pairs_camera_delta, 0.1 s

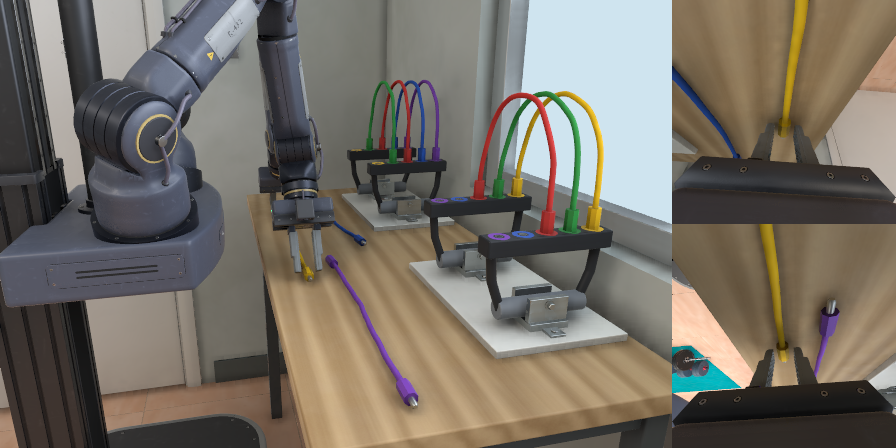R -51 75 955, 12 97 -21, 98 -7 20, 27. L -141 -44 1347, -10 68 73, -98 7 -20, 27. Base. Camera 376, -1 -96 -30

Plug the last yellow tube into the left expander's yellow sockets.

R: position x=+0 y=+8 z=+1 rotation rx=+0.1 ry=+0.2 rz=-0.2 | L: position x=+0 y=+7 z=+3 rotation rx=+0.0 ry=+0.1 rz=-0.1 | base forward=+0 left=+0 turn_left=+0.0
